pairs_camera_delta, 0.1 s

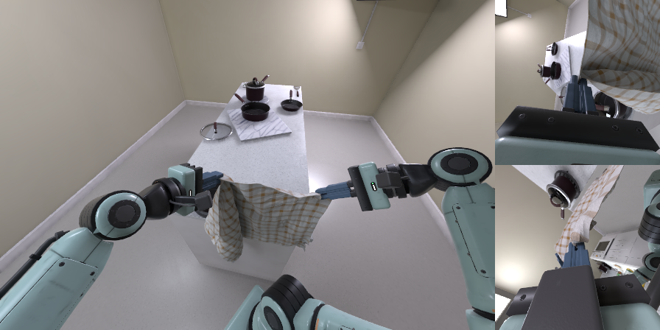R 189 72 417, -76 28 58, 26 96 -12, 3. L -81 32 429, 50 -19 84, -10 96 27, 3. Camera 1622, 0 -72 -69

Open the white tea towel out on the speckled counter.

R: position x=+0 y=+31 z=+33 rotation rx=-0.5 ry=+1.4 rz=-1.4 grip=+3 | L: position x=+0 y=+32 z=+34 rotation rx=-1.0 ry=+0.0 rz=+0.0 grip=-3
